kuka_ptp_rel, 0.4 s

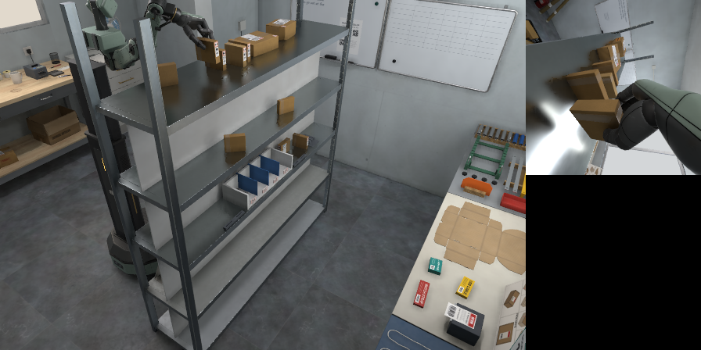R joints 106 107 33 53 -104 -89, 50 -730 909, 7 -65 -76, 100 3 7, 26, tips 19 33 148, 31 78 150, 8 78 150, -14 51 67. Torso joints 827. Base. Camera -1267 -1926 1440, 68 45 -58, 56 -83 1

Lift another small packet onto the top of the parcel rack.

PTP_REL {A1 -0.96, A2 2.39, A3 -7.35, A4 -4.20, A5 2.15, A6 -4.57}
GRIP(11.3)
